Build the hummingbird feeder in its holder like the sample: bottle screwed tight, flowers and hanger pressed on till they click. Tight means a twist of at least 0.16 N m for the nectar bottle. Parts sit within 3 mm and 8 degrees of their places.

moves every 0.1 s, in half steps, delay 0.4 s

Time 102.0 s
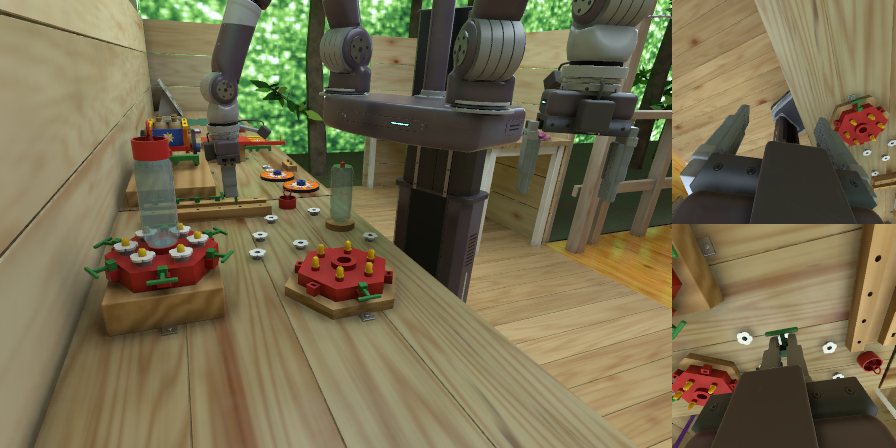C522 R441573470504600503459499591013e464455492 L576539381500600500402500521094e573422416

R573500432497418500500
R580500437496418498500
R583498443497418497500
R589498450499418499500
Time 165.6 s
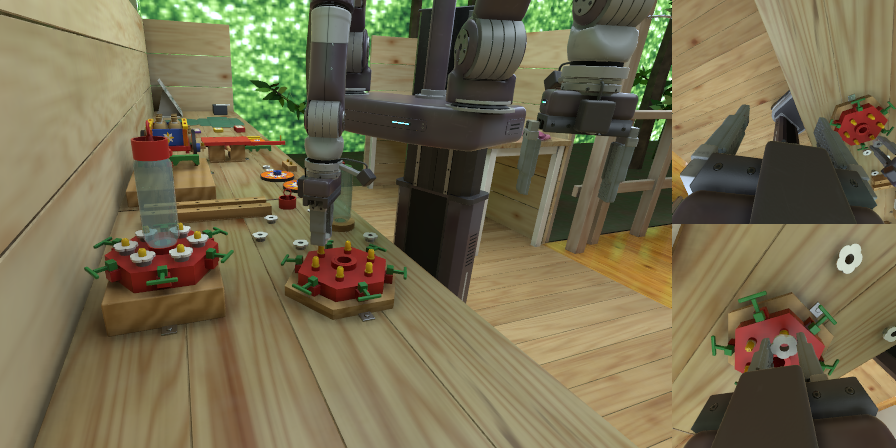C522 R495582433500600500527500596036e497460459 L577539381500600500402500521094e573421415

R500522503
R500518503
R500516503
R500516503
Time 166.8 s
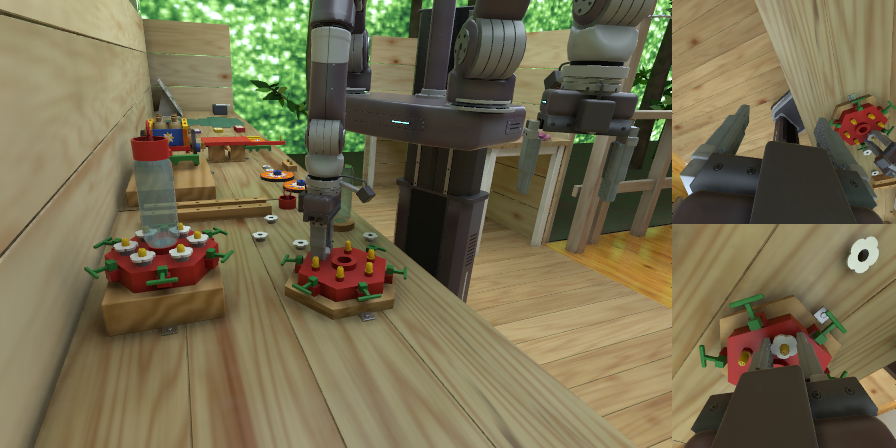C522 R495590433499600500527500596036e497467456 L577539381500600500402500521094e573421415

R500496503
R500492503
hold
R500494503
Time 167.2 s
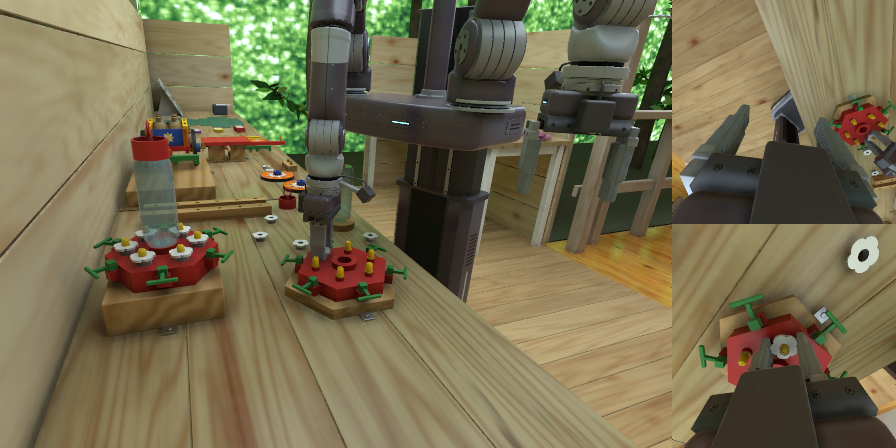C522 R495590433500600500527500596036e497467456 L577539381500600500402500521094e573421415

hold
hold
R501498501
hold
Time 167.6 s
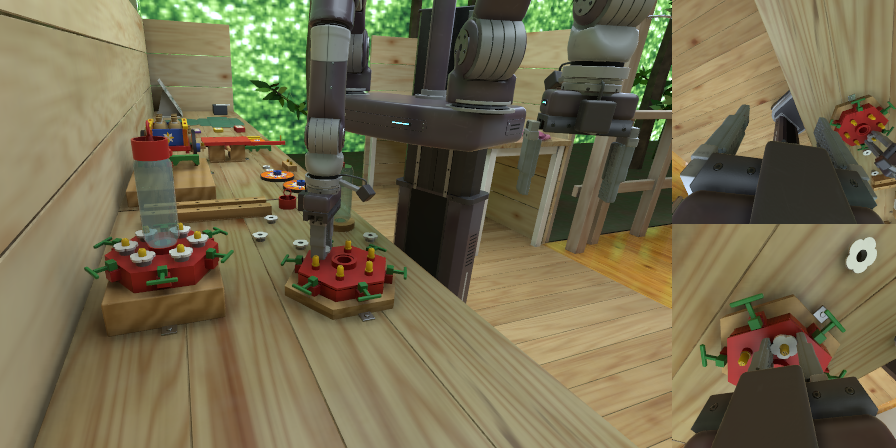C522 R495589433500600500527500596036e497466457 L577539381500600500402500521094e573421415

hold
hold
R500502503
R500506503499500499510
R500504503499500499508
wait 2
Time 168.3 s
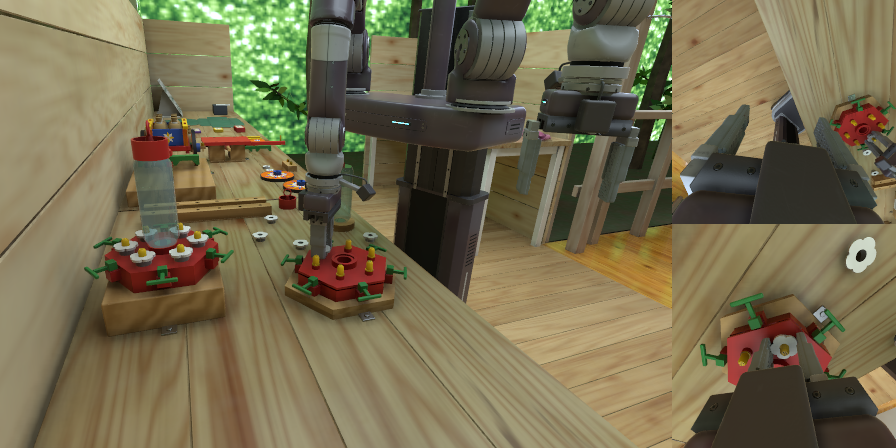C522 R495589433500600500527500596036e497466457 L577539381500600500402500521094e573421415

R500498503
R500490503
R500482503
R501472501
R500468503
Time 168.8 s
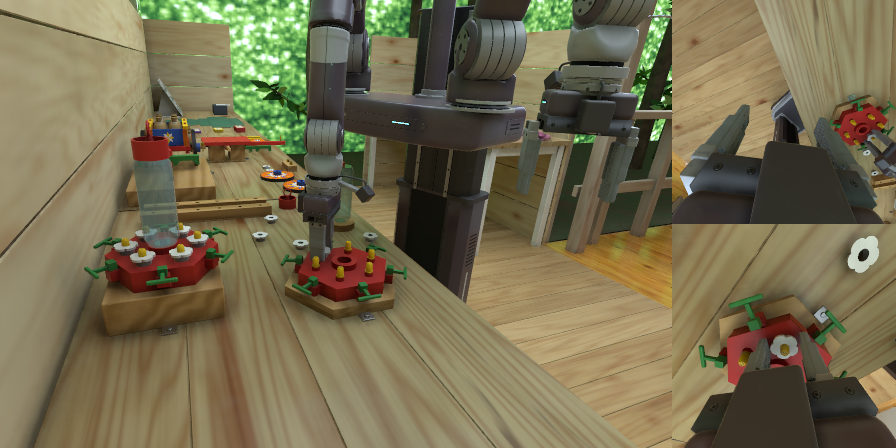C522 R495590433500600500527500596044e497467457 L577539381500600500402500521094e573421415

R491468511
R479470524500502500512
R463476543500504500500
R450482561500506500500
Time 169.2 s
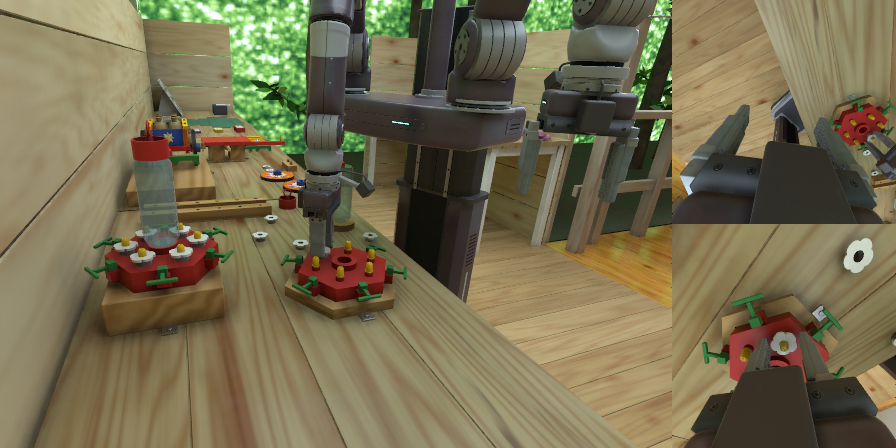C522 R495587433500600500527500596044e497464458 L577539381500600500402500521094e573421415

R437488574501506501500
R432492580501508501500
R430498581500510500500
R430500581500510500500
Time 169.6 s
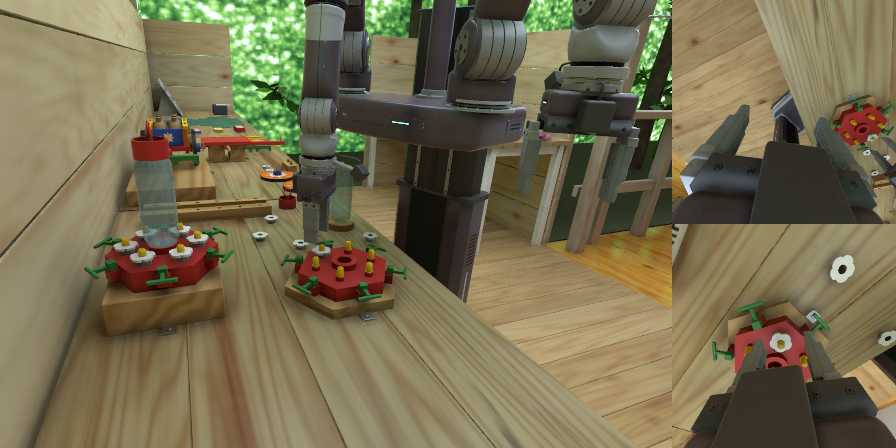C522 R491581437500600499528500596056e494458461 L577539381500600500402500521094e573421415

R431506582501510501500
R431512582501510501500e443512553 Le501500499
R435526577500508500500e448528562 Le501500499
R439538567500508500500e455542558 Le501500499
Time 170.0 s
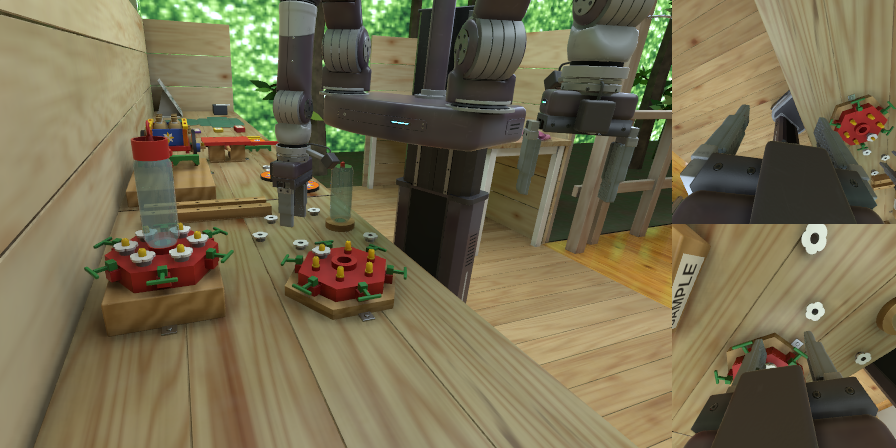C522 R477579453500600499533501594056e482454469 L577539381500600500402500521094e573421415

R454552554500506500500e466554543 Le501500499
R471560537501504501500e477560526 Le501500499
R486554520501504501500e491554516 Le501500499
R494538508
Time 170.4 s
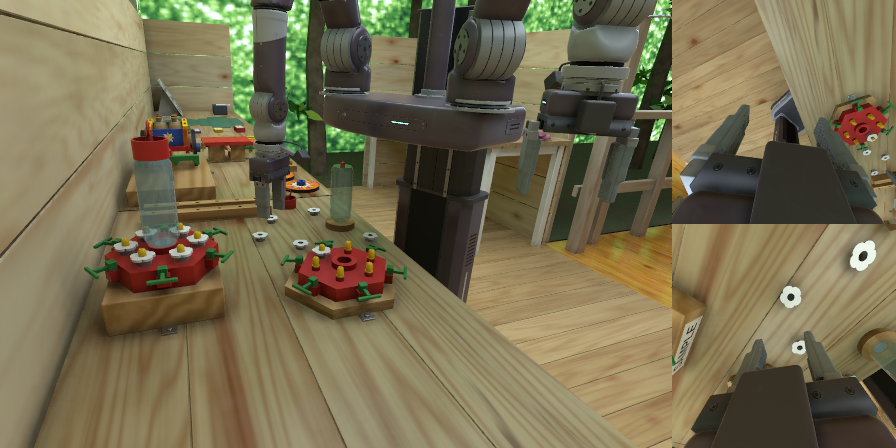C522 R463582469500600500539500592056e470456479 L577539381500600500402500521094e573421415

R498518504
hold
hold
hold
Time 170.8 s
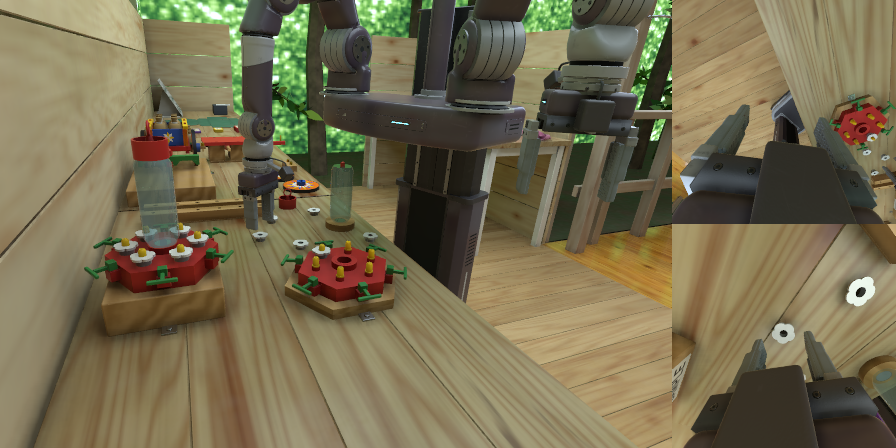C522 R456593477500600500543500590056e465467486 L577539381500600500402500521094e573421415

hold
hold
hold
R500510500
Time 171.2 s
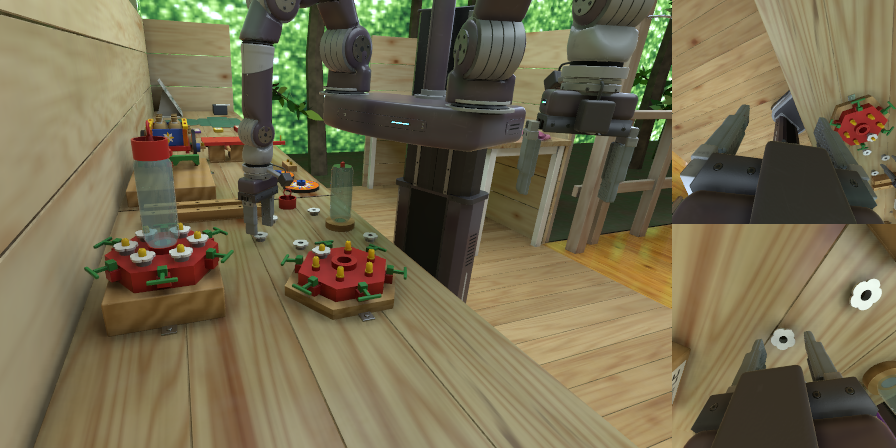C522 R455595477500600500543500590056e465470486 L577539381500600500402500521094e573421414

R500522500
R500526500e500528500 Le500500500
R500524500e501526501
R500514500e503516503 Le501502504
hold
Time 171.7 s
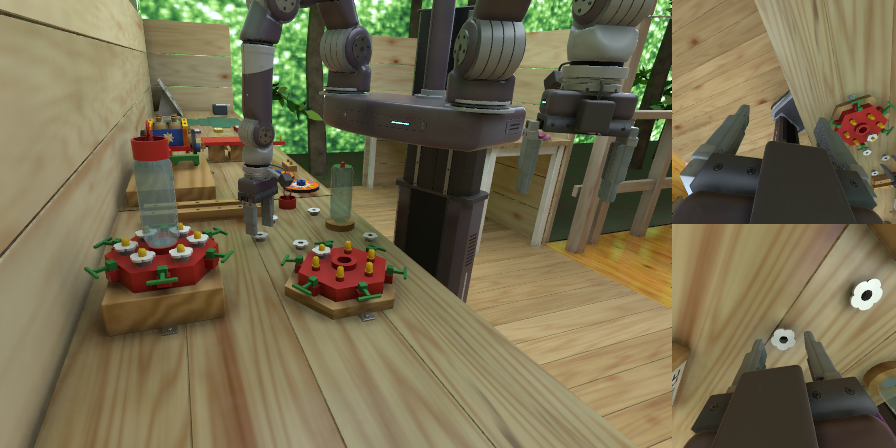C522 R455596477500600500543500590056e465471486 L577539381500600500402500521094e573421415

R500498503
R500498503500500500460
R501500501500500500460
R500500500499500501460
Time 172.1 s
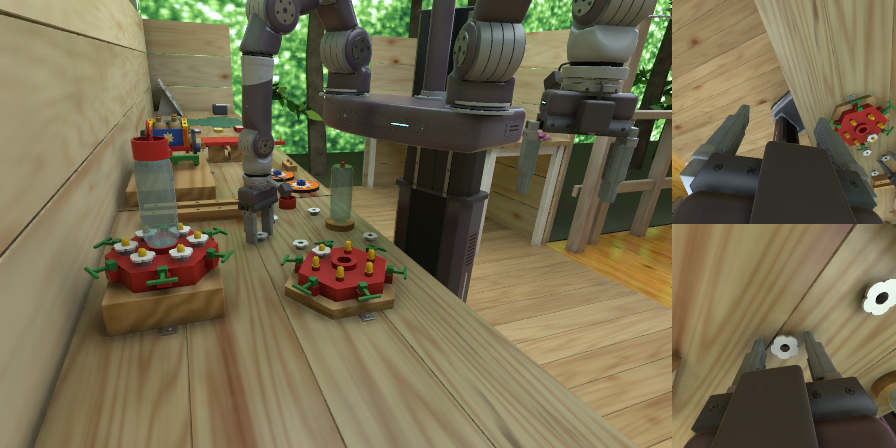C522 R455601476500600500543500590056e465476486 L577539381500600500402500521094e573421415

R500500503499500501490
R500500503500500500490
R501500501500500500490
hold
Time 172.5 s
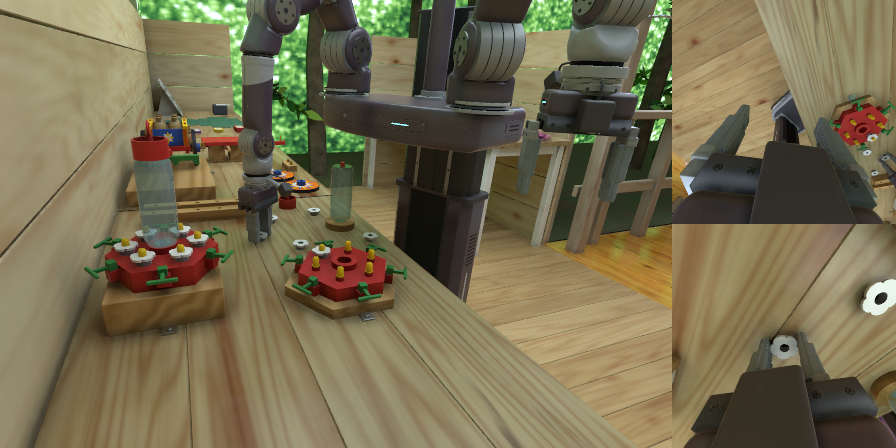C522 R455601477500600501543500590036e465475486 L577539381500600500402500521094e573421415

hold
hold
hold
R499484501499498499500
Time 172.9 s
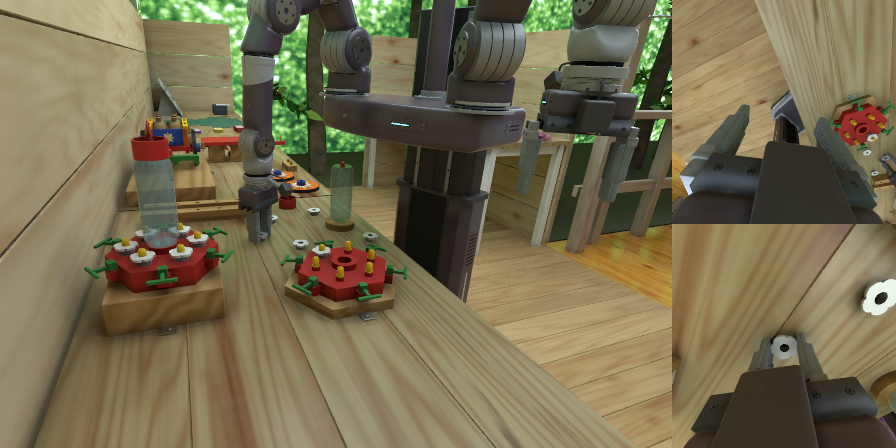C522 R455601477500600500543500590036e465475486 L577539381500600500402500521094e573421415

R501464501499492499500
R507438496500480500500
R518418490500468500500
R535412477501454499500
R555418465501444499500
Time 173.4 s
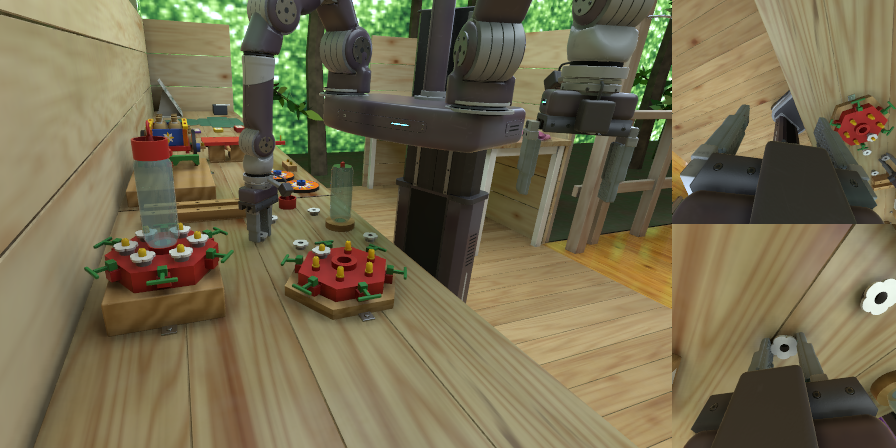C522 R455600477500600500543500590036e465475486 L577539381500600500402500521094e573421415

R571436450501438499500
R583458443500434497500
R589478437500430497500
R592490435499430499500
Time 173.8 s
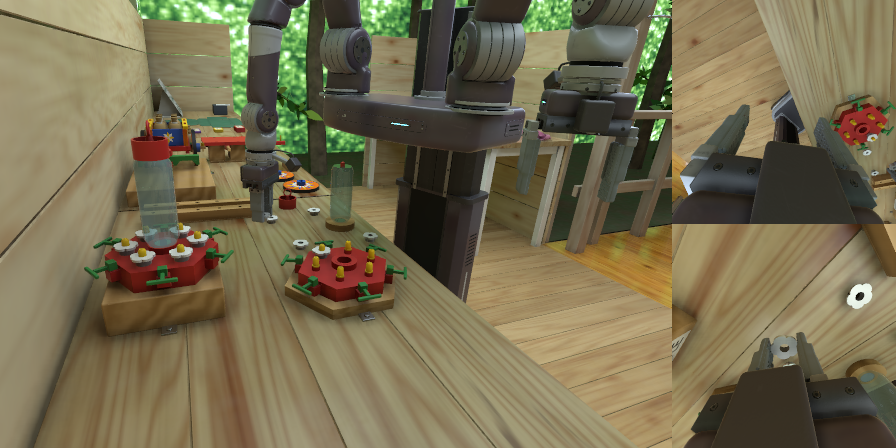C522 R459585474499600500522501597036e471460487 L577539381500600500402500521094e573421415

R595498432499430499500
R593500433500432497500
R593504436500436497500
R590508436499442499500
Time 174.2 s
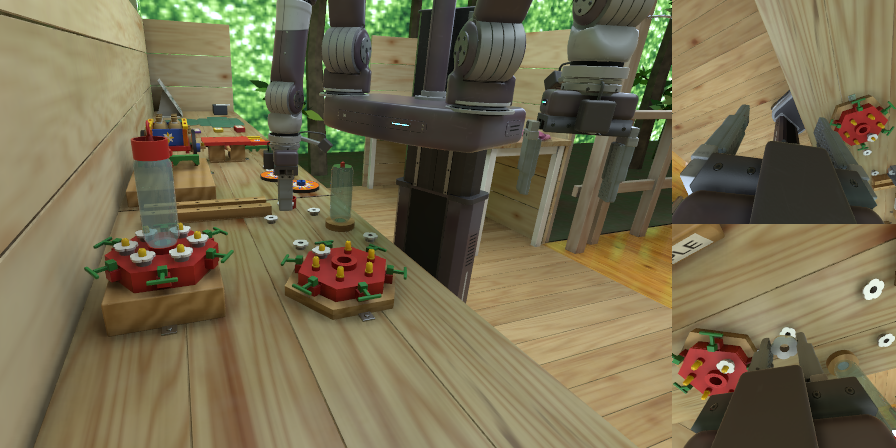C522 R475575462499600500477499597036e485452483 L577539381500600500402500521094e573421415

R578514447497454497500e548528476 Le501500499
R563518457499466496500
R540524475500480497500
R518524487
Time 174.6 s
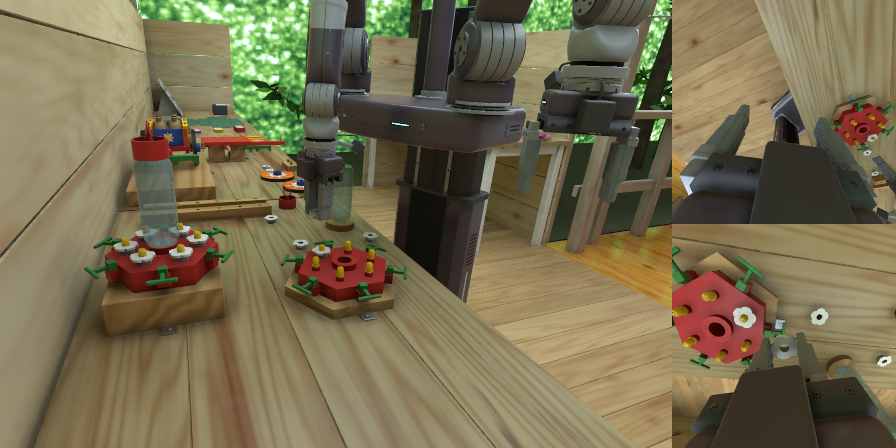C522 R494575448499600501434499575036e498454475 L577539381500600500402500521094e573421415

R506516498
R501506501
hold
hold
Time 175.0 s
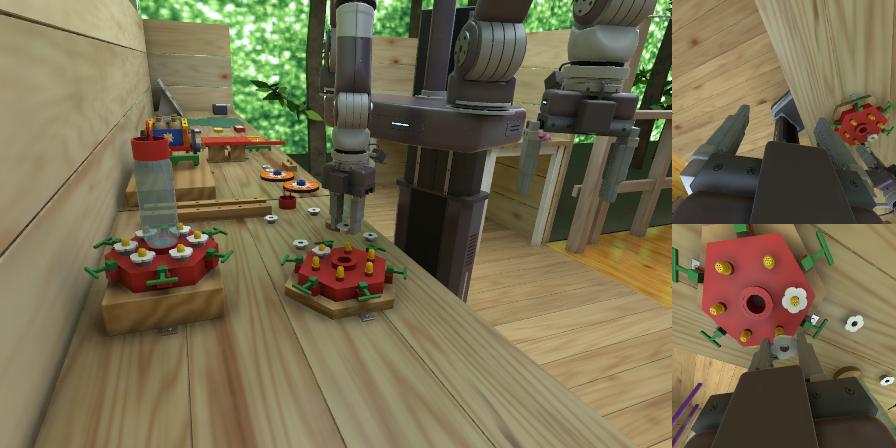C522 R507579439500600501417499556036e506459470 L577539381500600500402500521094e573421415

hold
hold
hold
R500506500
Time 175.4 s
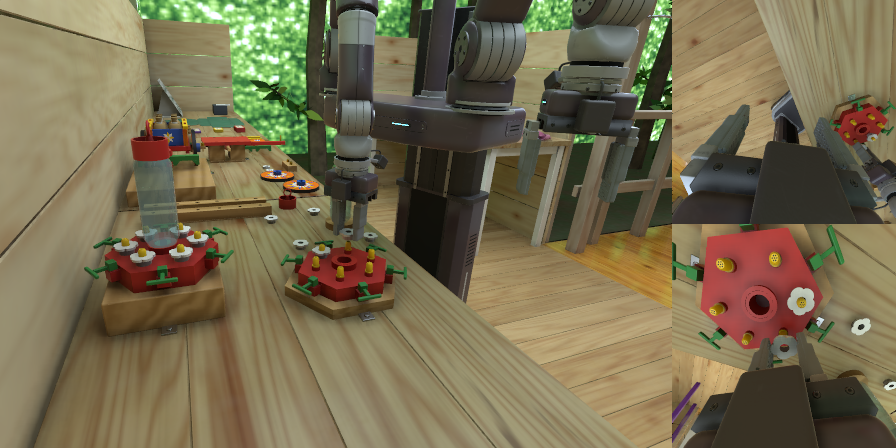C522 R508581439500600500417500555036e507461469 L577539381500600500402500521094e573421415

R501514499
R501522501
R501524501
R500524503
R500522503
R500520503
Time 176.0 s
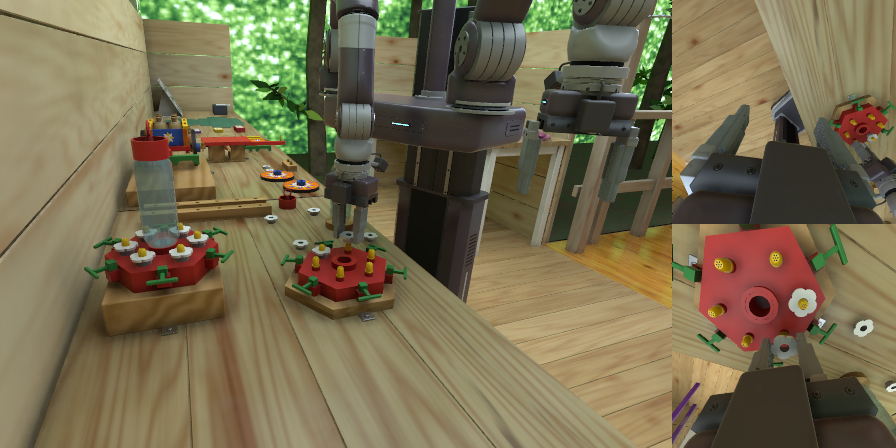C522 R508584438500600501417500555036e507463468 L577539381500600500402500521094e573421415

R499520501
R497526500
R497520500
R500516503
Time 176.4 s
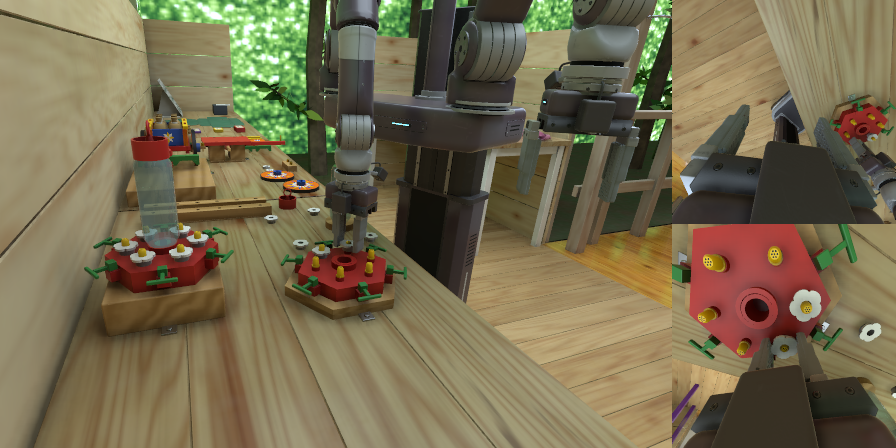C522 R509588438500600501417499556036e507467466 L577539381500600500402500521094e573421415

R500516503
hold
hold
R500508503
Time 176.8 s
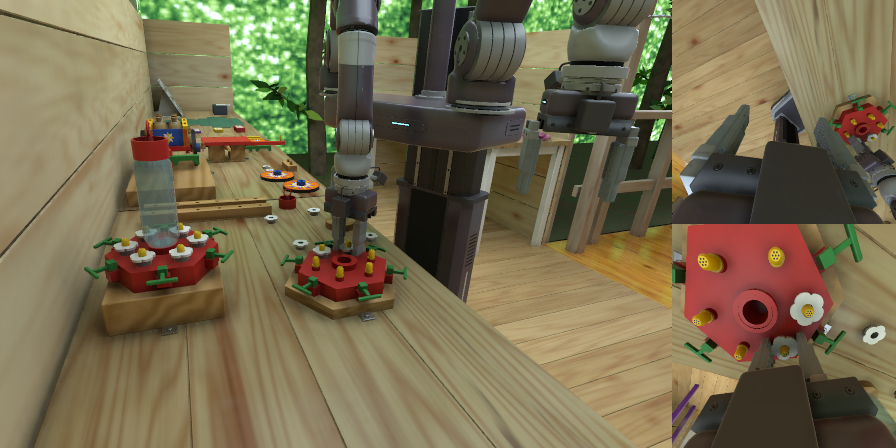C522 R508590438500600500417500555036e507469465 L577539381500600500402500521094e573421415

R500502503
R500496503
R500492503
R500490503
hold
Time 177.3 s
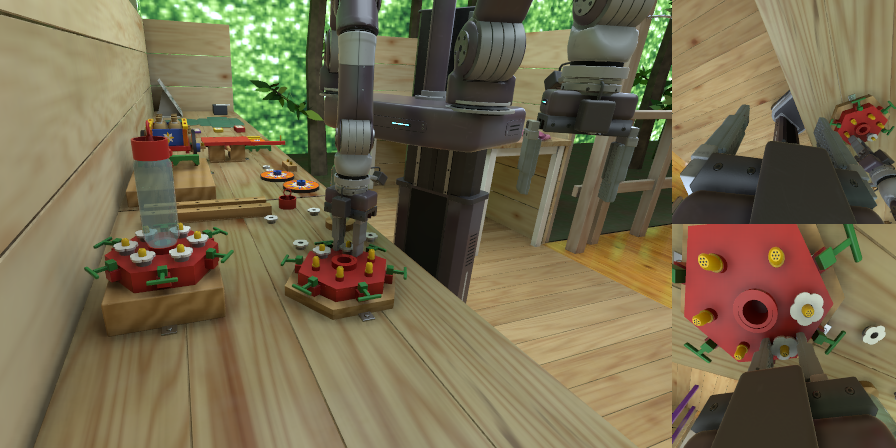C522 R508590438500600500417500555036e507469465 L577539381500600500402500521094e573421415

hold
hold
hold
hold
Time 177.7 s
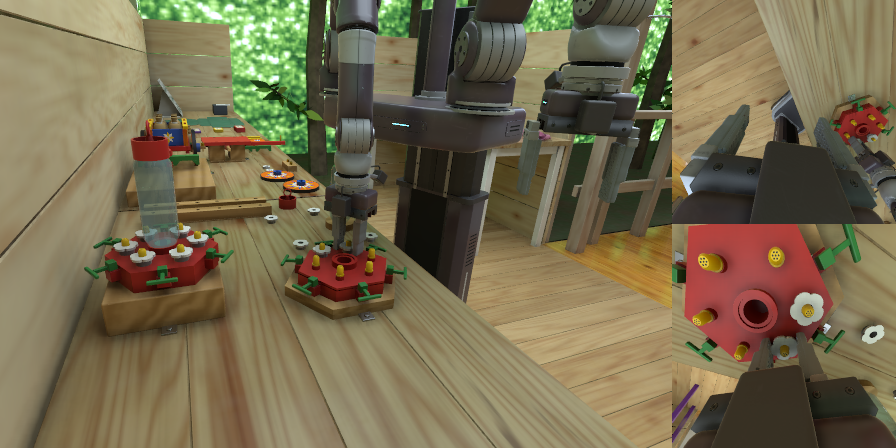C522 R508589438500600501417500555036e507468466 L577539381500600500402500521094e573421415

hold
R499502501
R499506501499500501510
R500504503499500501508
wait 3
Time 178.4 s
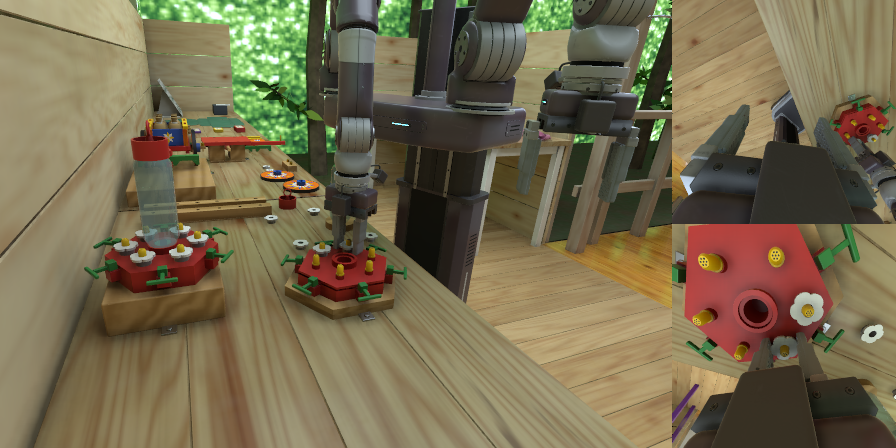C522 R508589438500600501417500555036e507468466 L577539381500600500402500521094e573421415

R499492501
R499482501
R501472501
R498468504
R489466512500506500500
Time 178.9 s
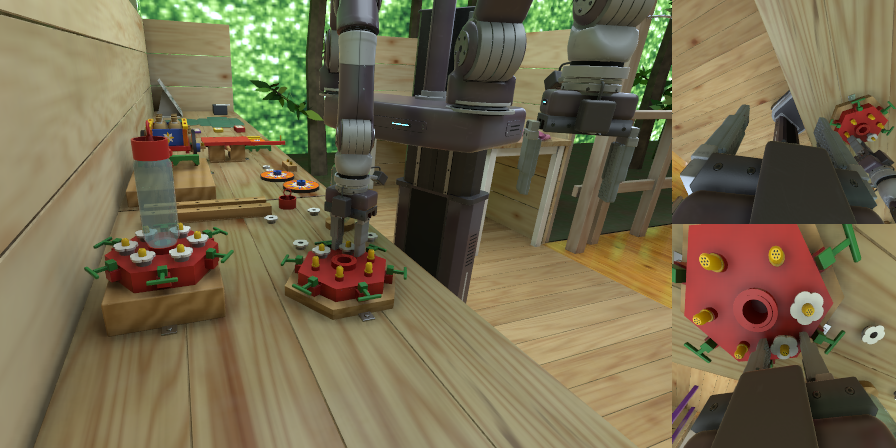C522 R508590438499600500417500555044e507468466 L577539381500600500402500521094e573421415

R476466527500516500512
R457474548500532500500
R439482567500548500500
R427492581500562500500
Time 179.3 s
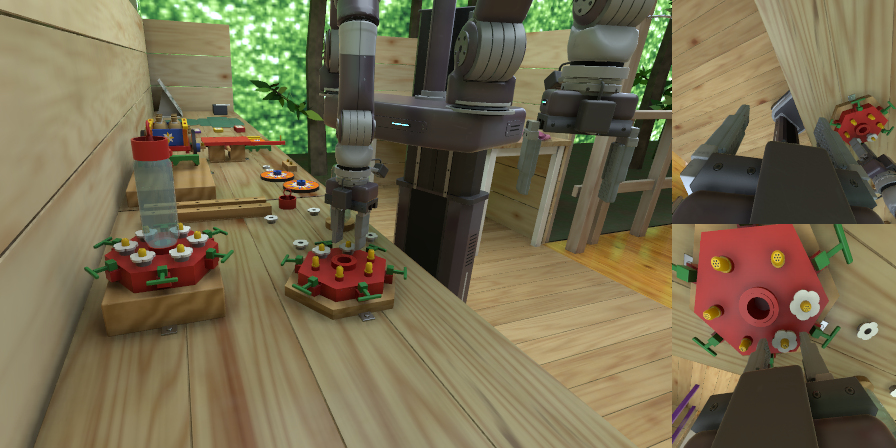C522 R508585438500600500417500555044e507464467 L577539381500600500402500521094e573421415

R424504583500570500500
R430522578500570500500
R438540571501566501500
R456560553501556501500
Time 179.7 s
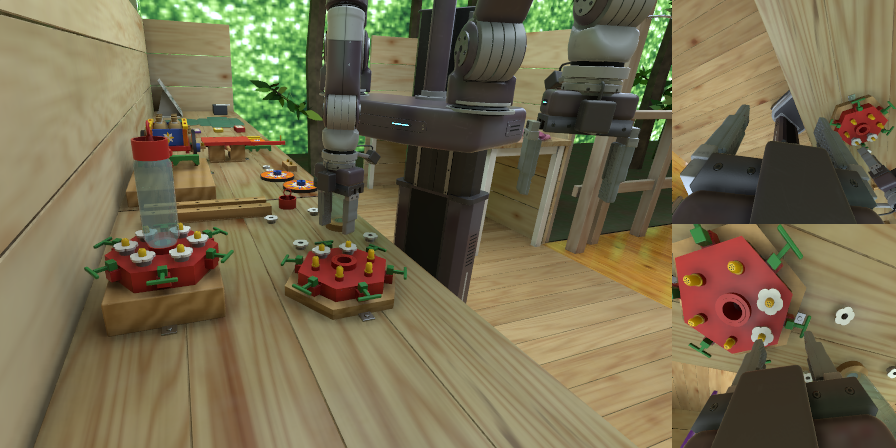C522 R500580447500600500430500572056e501457473 L577539381500600500402500521094e573421415

R471570534500546500500
R485562516500528500500
R493542507500514500500
R498522504
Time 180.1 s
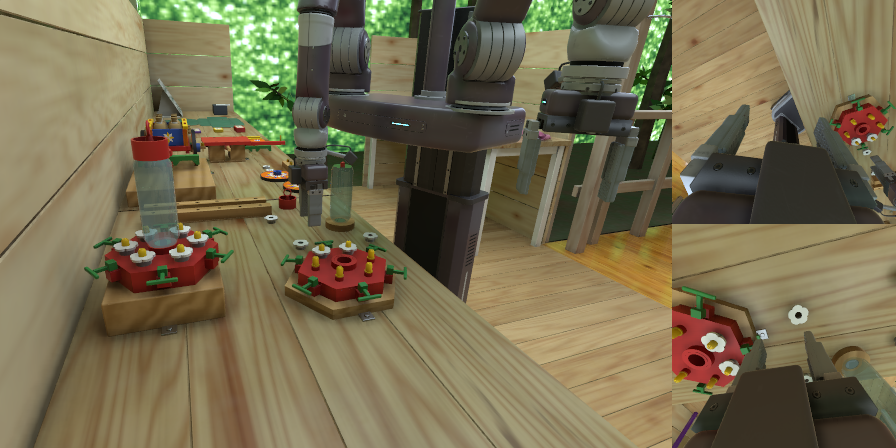C522 R486584463500600500472500596056e490458478 L577539381500600500402500521094e573421415

hold
hold
hold
hold
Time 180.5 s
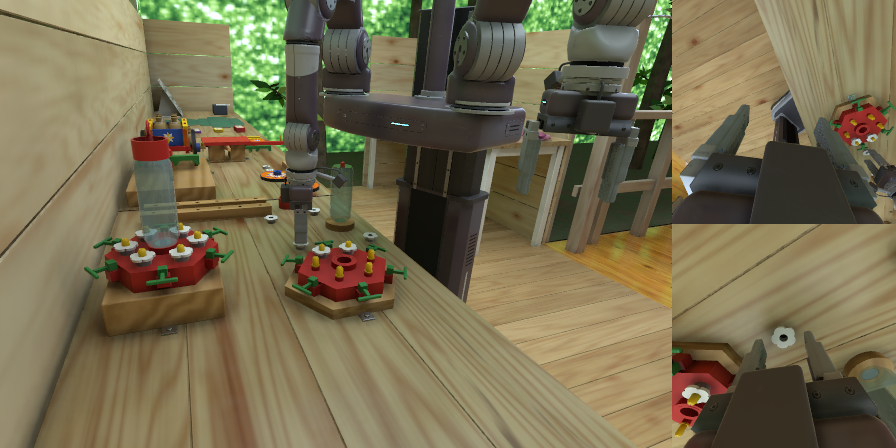C522 R481596467500600500495500600056e485470475 L577539381500600500402500521094e573421415

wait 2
R499508501500498500500
R497516500
R497520500e499520501 Le501500499
R497516500e500518503
R500510503e500510503 Le501502501
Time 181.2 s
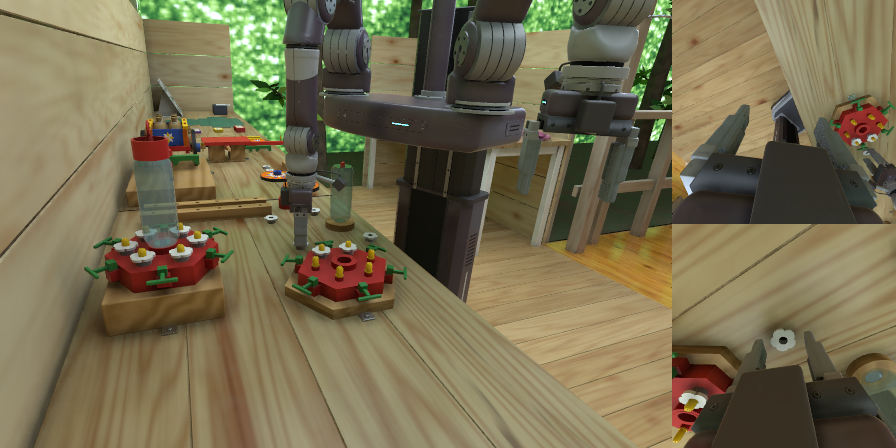C522 R481597467500600500495500600056e485471475 L577539381500600500402500521094e573421415

hold
hold
R499498501500500500460
R499498501500500500460
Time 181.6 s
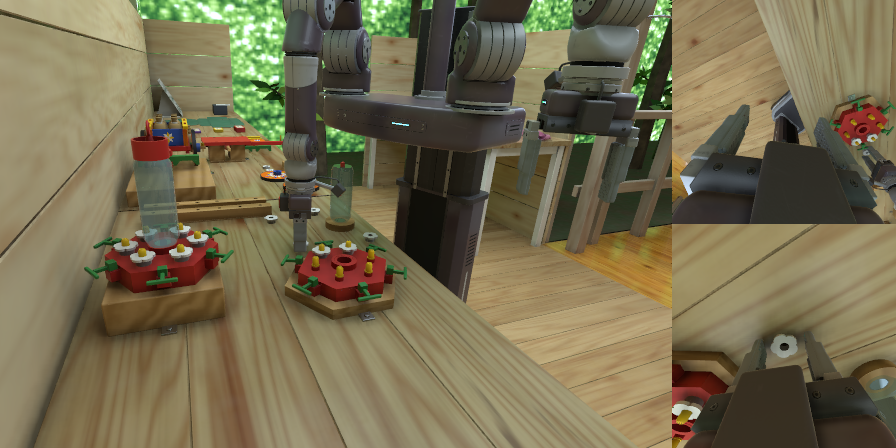C522 R481601467500600500494500600056e484474475 L577539381500600500402500521094e573421415

R500500503500500500460
hold
hold
hold
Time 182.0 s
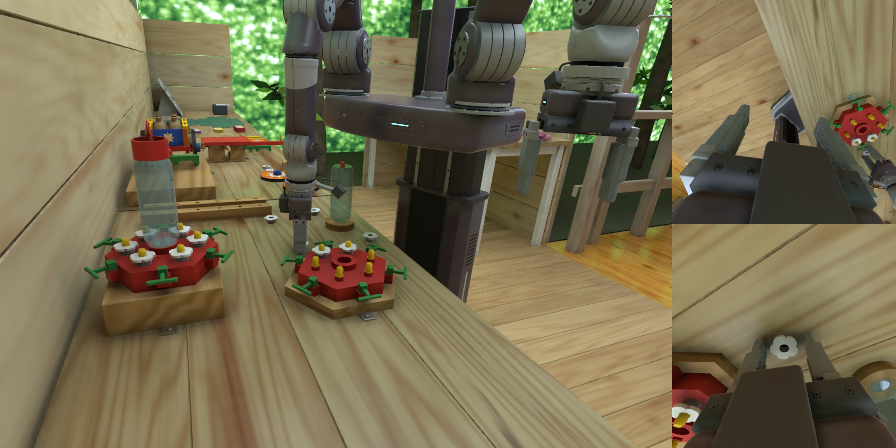C522 R481601467500600500494500600042e484475475 L577539381500600500402500521094e573421415

R501484501500498500500
R500466500500494500500e510468518
R500442494499484501500e514448522 Le500500500
R504424486500474500500e516432521 Le499500501
R509414468500466500500
R512418447501458499500
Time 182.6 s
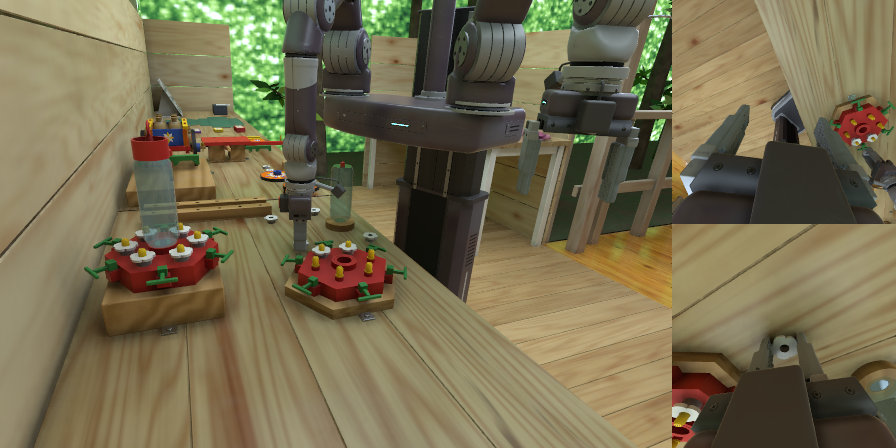C522 R481600467500600500494500600036e484474475 L577539381500600500402500521094e573421415

R516434427501450499500
R520454410501446499500
R523474399500446500500
R523488394499448499500
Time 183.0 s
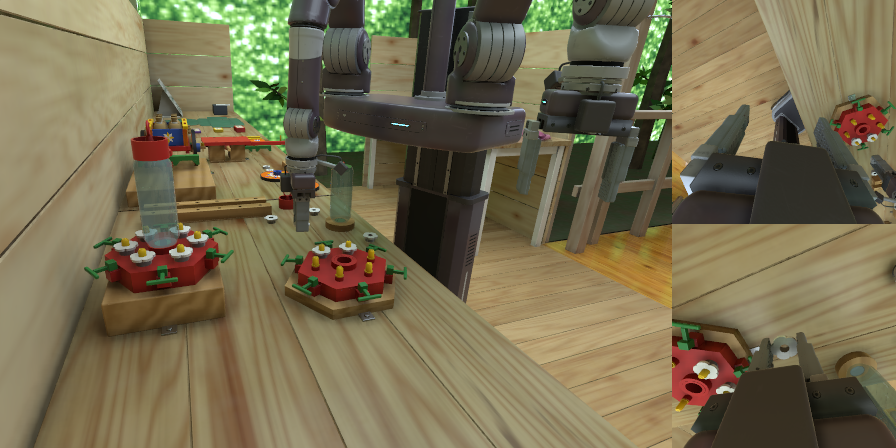C522 R482586463499600499477500597036e488461480 L577539381500600500402500521094e573421415

R523500394499450499500
R523508399499454499500
R521514412497464500500
R515520433497476500500
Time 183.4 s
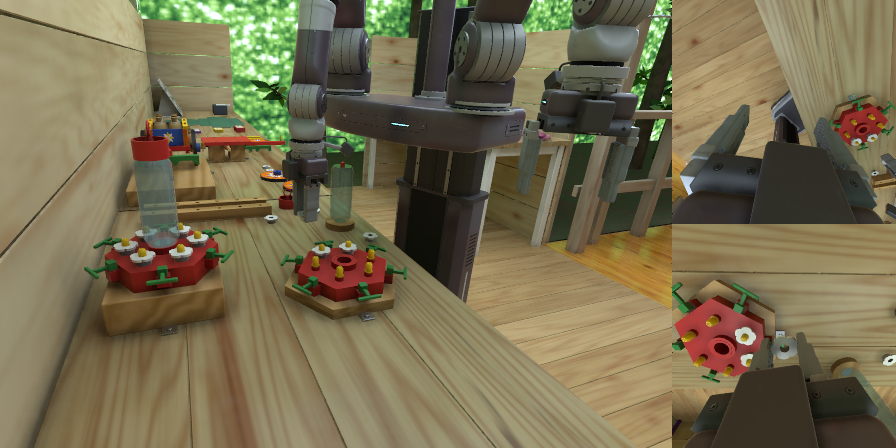C522 R486575445499600501444499583036e493456476 L577539381500600500402500521094e573421415

R508524461497486500500
R504524483
R500514497
R500504500
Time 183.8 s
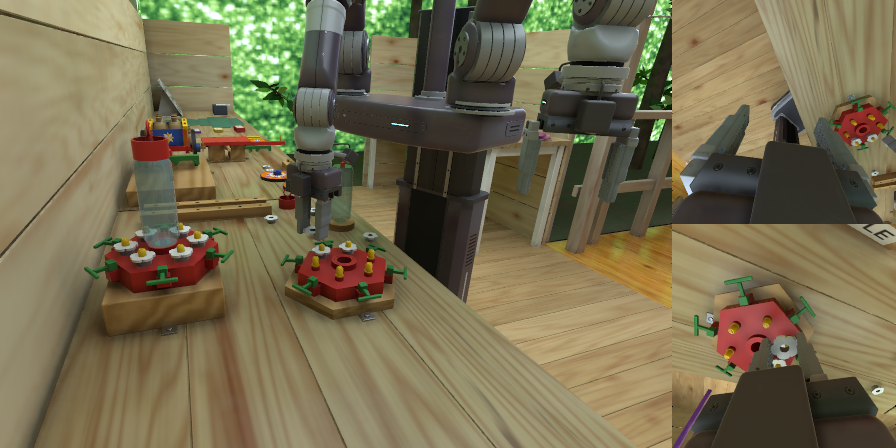C522 R491577425500600501420499560036e496463465 L577539381500600500402500521094e573421415

hold
hold
hold
hold
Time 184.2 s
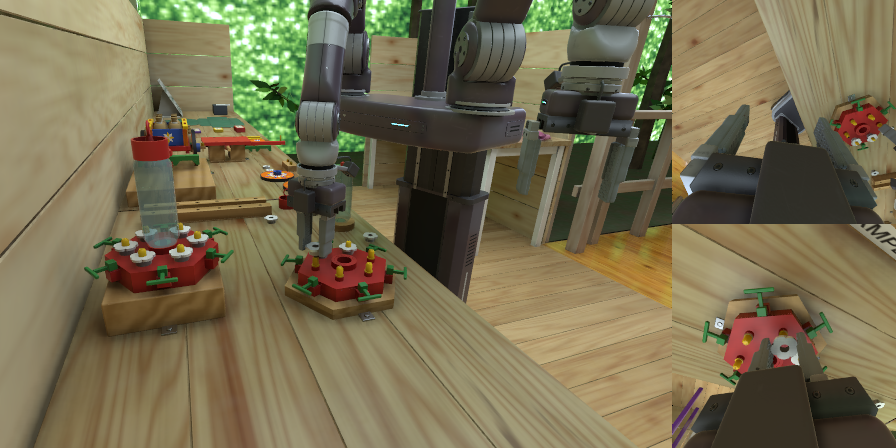C522 R492581419500600500417500555036e497469461 L577539381500600500402500521094e573421415

hold
R501504504
R503512503
R501520501
R501526501
R500526503
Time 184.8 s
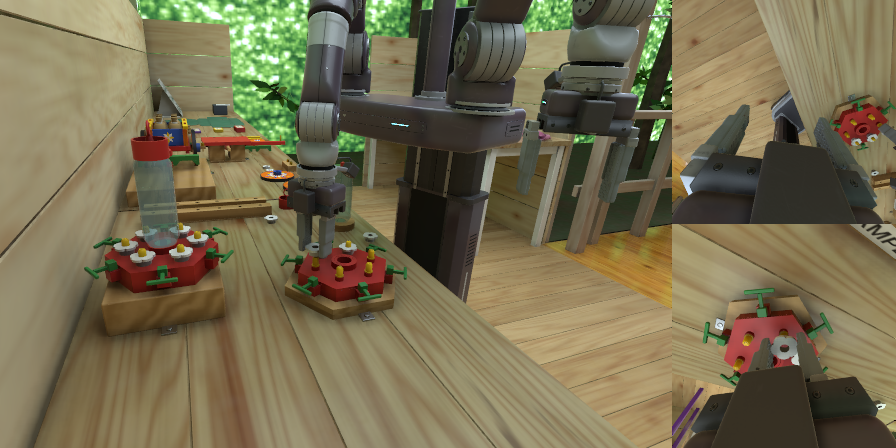C522 R492581419500600500417500555036e497469461 L577539381500600500402500521094e573421415

R500522503
R500518503
R500518503
R501516501
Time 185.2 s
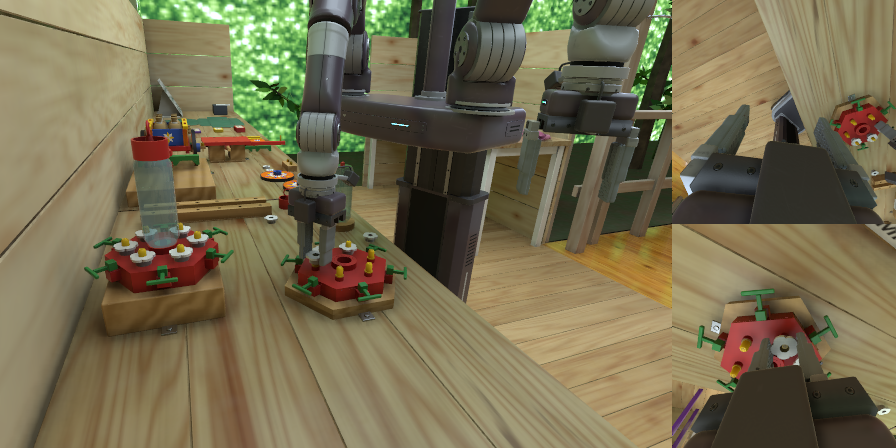C522 R493586419500600500417500555036e497472460 L577539381500600500402500521094e573421415

R500518503
hold
hold
hold
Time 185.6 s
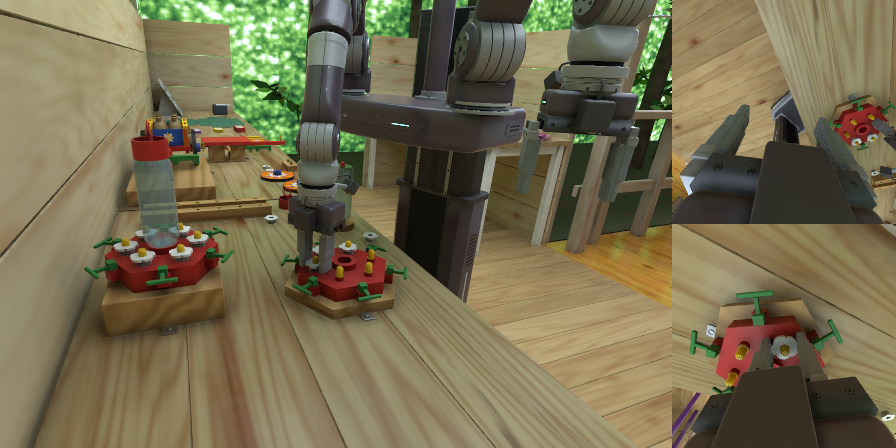C522 R492590419500600500417500555036e497476459 L577539381500600500402500521094e573421415

hold
R500510503
R500502503
R500496503
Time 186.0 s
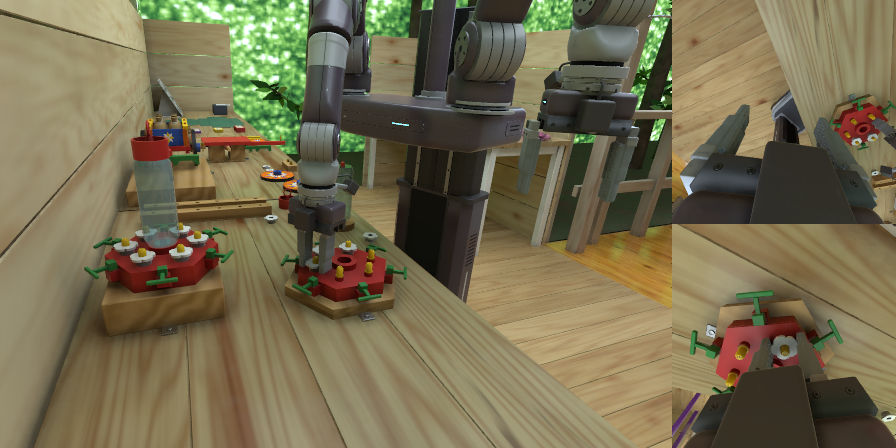C522 R492590419500600500417500555036e497476459 L577539381500600500402500521094e573421415

R500492503
R501490504
hold
hold
hold
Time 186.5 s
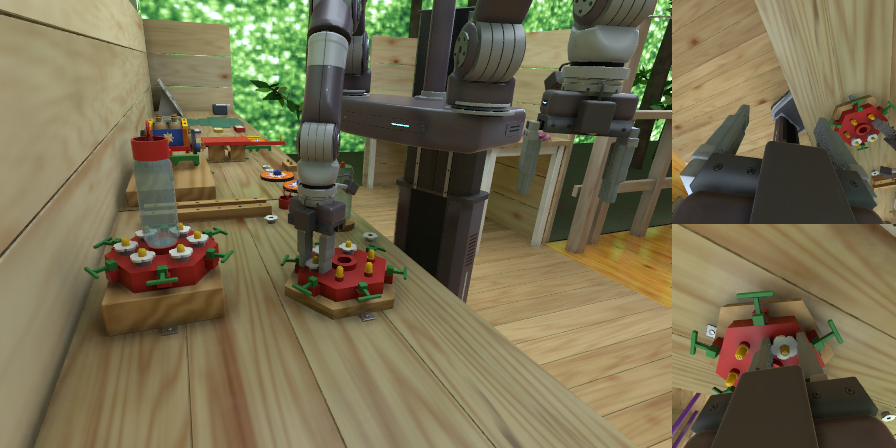C522 R492590419500600500417500555036e497475459 L577539381500600500402500521094e573421415

hold
hold
hold
R500502503
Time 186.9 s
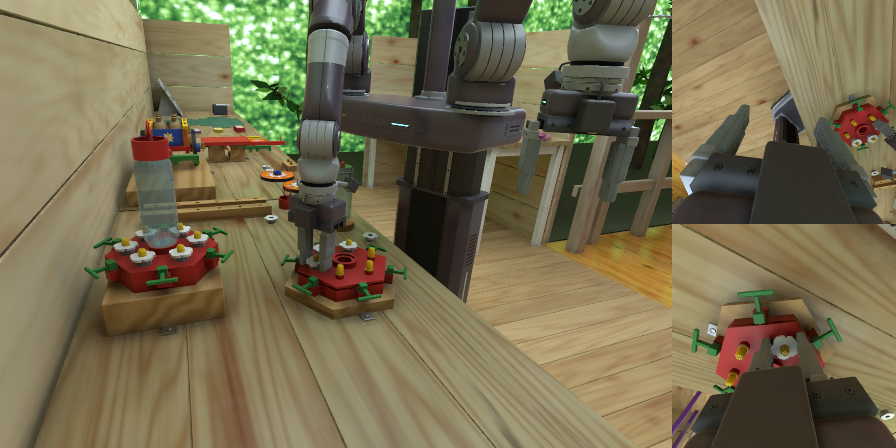C522 R493589419500600500417500555036e497475459 L577539381500600500402500521094e573421415

R500506503500500500510
R500504503500500500508
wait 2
R500498503
R500492503
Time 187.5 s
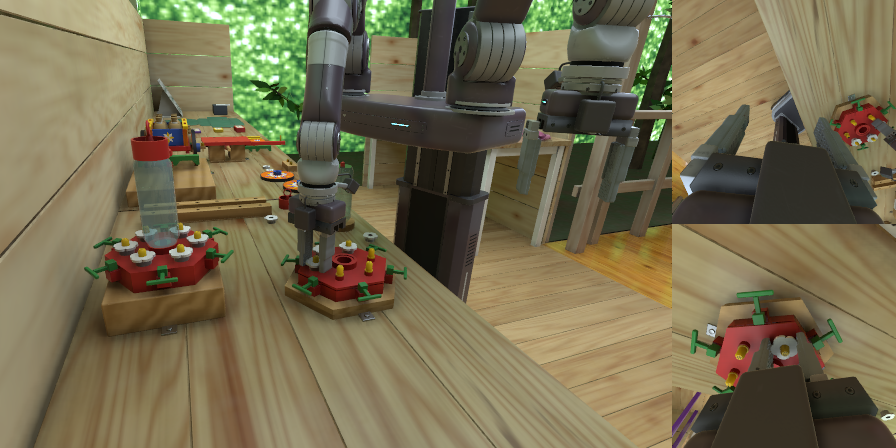C522 R492589419500600500417500555046e497475459 L577539381500600500402500521094e573421415

R500482503
R500472503
R500466503
R497458508
R491448514500502500512
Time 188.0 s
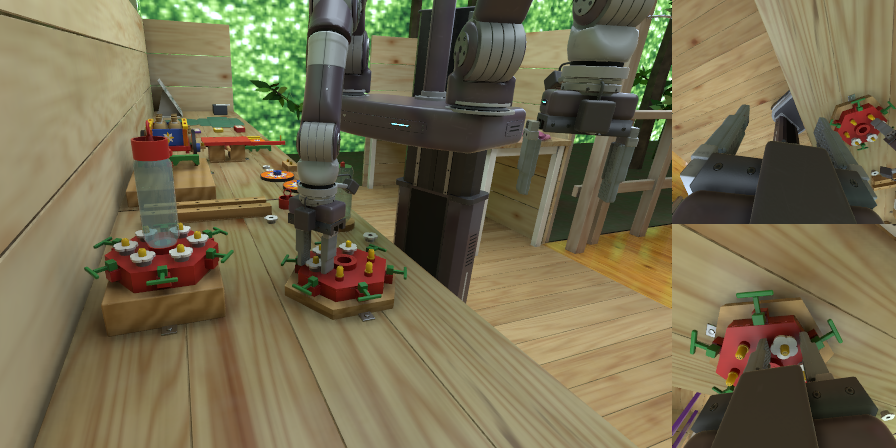C522 R492589419500600500417500555044e497475459 L577539381500600500402500521094e573421415

R485434522500506500500
R480424531500508500500
R477420537501510499500e491438548
R475418538501510499500
